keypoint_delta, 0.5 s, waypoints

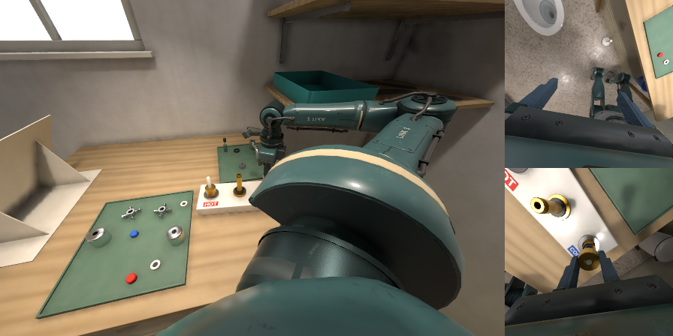R 56 372 442, 0 100 0, 31 0 95, 35. L -380 147 -194, 0 100 0, 49 0 87, 110. Base. Head -61 38. Camera 1309, 0 61 79, 100 0 0

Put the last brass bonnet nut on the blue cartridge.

R500500500530499538470500463 L500500500
